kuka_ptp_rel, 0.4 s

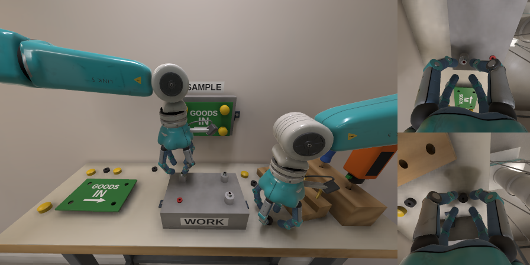R joints 61 44 -86 106 -114 72 133, 378 -177 32, 0 -1 -100, -56 83 0, 34, tips 0 -23 123, 23 0 123, 0 24 123, -24 0 123. L joints 73 26 -78 85 -105 80 -60, 458 53 113, 4 -2 -100, -70 -72 -1, 33, tips 0 23 123, 23 0 123, 0 -23 123, -23 0 123. Torso joints 571. Base. Head 0 25. Camera 168 0 348, 91 0 -42, 0 -100 0

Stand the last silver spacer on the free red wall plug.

R: GRIP(33.9)
L: PTP_REL {A1 -1.80, A2 7.26, A3 0.02, A4 6.80, A5 -6.53, A6 -4.52, A7 4.41}
L: GRIP(35.1)
L: SET_middle({middle_x 0.0, middle_y -1.1, middle_z 0.3})
